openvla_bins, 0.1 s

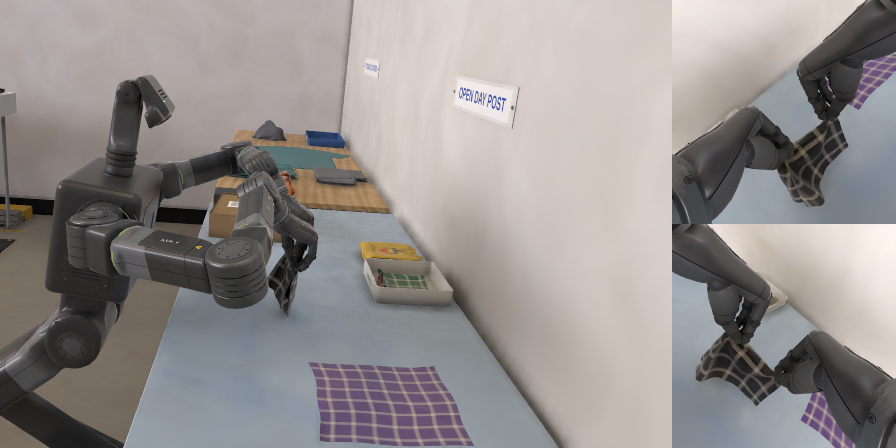R -93 89 1442, -10 88 46, 92 -9 37, 0, tips 15 39 125, 21 52 126, 4 49 125, -13 47 121, -28 49 109. L -101 62 1529, -7 99 8, -98 -8 18, 0, tips 15 -41 125, 21 -50 126, 4 -50 126, -12 -47 122, -28 -49 110. Base. Camera 674, 10 -96 -28

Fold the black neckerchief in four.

128 133 130 128 128 129 0 128 128 128 128 128 128 128 128 128 128 128 128 128 128 128 128 133 129 128 127 130 0 128 128 128 128 128 128 128 128 128 128 128 128 128 128 128 128 128 128
